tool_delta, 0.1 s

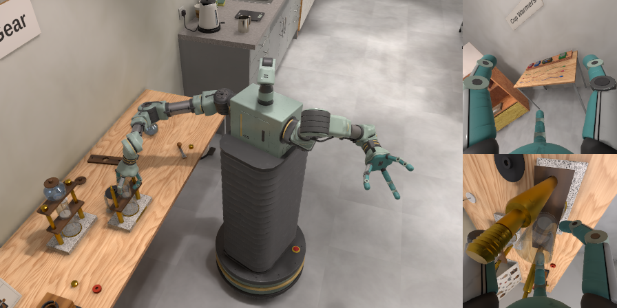R -502 1317 1278, -29 95 -9, 70 15 -69, 72, tips 0 -44 147, 38 22 147, -38 22 147. L 513 955 929, 13 7 -99, -99 0 -13, 142, tips 0 82 147, 71 -41 147, -71 -41 147. Base. Camera 1500, -1 66 75, 100 1 0

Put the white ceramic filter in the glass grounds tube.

R495497474500500500497t500504500i496498500m503498500 L500500500 B500500500
